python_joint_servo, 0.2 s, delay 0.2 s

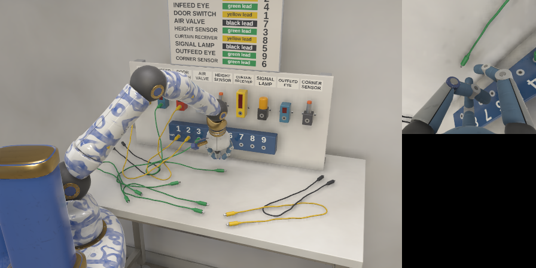R joints 70 39 26 91 1 36 -47, 470 -412 67, 39 -4 -92, 91 -11 40, 29, tips 0 29 102, 17 9 146, -17 10 146. Torso joints 509. Base. Camera -887 -382 781, 91 2 -41, 1 -100 -2
arm.servo_j([1.224, 0.686, 0.447, 1.587, 0.023, 0.631, -0.813])
arm.gripper.move(0.029)
arm.move_thumb(0.000, 0.029, 0.102)
arm.move_index(0.017, 0.009, 0.146)
arm.move_middle(-0.017, 0.010, 0.146)
torso.move(0.509)
base.move(0.000, 0.000, 0.000)

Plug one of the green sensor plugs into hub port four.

arm.servo_j([0.900, 0.659, 0.123, 1.528, -0.028, 0.699, -0.203])
arm.gripper.move(0.028)
arm.move_index(0.016, 0.009, 0.146)
